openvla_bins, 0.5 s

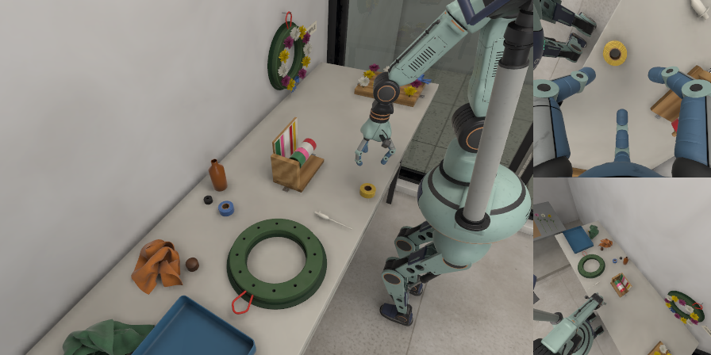R 348 -69 1173, 0 77 64, -90 -28 33, 75, tips 0 -46 146, 39 22 146, -39 23 146. Base. Camera 1805, -9 -71 -69

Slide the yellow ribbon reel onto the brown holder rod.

137 174 153 156 149 112 135 128 128 128 128 128 128 128 128 128 128 128 128
